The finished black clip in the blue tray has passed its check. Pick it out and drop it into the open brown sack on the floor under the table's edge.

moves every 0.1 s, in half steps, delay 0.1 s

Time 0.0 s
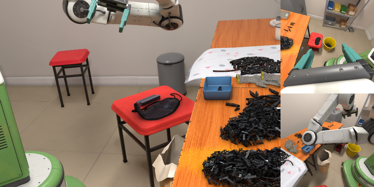C525 R468568532470559425407465509094e525587623

hold
R511506505502492500500
R530516510506478497500
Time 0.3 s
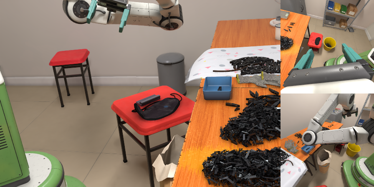C525 R468568532471560425407465507094e525587624

R553528519510462497500
R572538526514448496500
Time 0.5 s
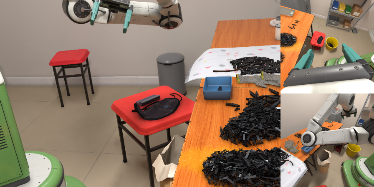C525 R474571534482563424406466494094e524586629

R587546532516438498500
R596552537518430497494
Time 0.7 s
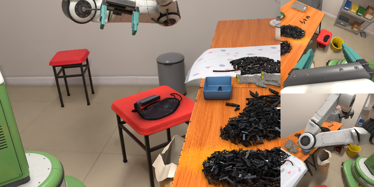C525 R483576537499567426410468472094e522584636

R601556542518428497500
R602556546516428498493
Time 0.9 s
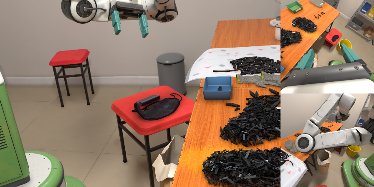C525 R493582541519571432420471447088e520581642

R602556546514428498500
R600556546514430498492
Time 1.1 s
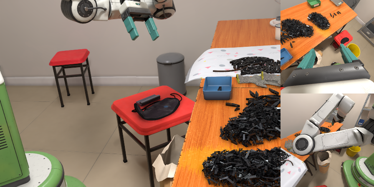C525 R504588546535574443437474427081e518580645

R596556549514430500500e498458514
R594556551512430500493e500440514
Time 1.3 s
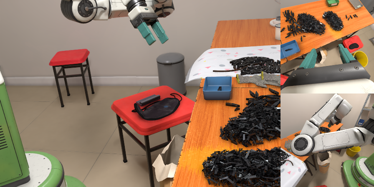C525 R514594551548577457457478412073e518577647

R592558551512432500500e501422508
R590560552512432502492e509432495
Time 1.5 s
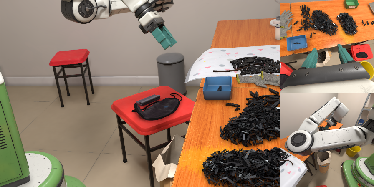C525 R524600556556578473481481404066e517569649

R586560552512432502500e513434480
R582564553510434503493e516454469
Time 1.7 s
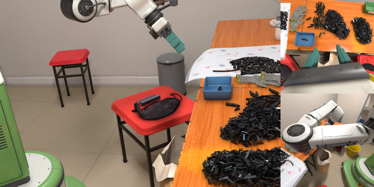C525 R534607562560580491505485401058e519563647

R578560553510434503500e517466465
R576566554508434503494e517478465
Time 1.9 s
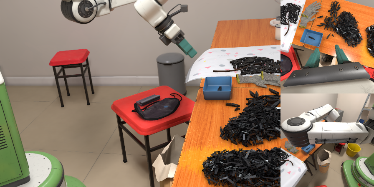C525 R542613568559580509529489405051e520559644

R570570555509434505500e518484459
R564572555509434505500e519500461
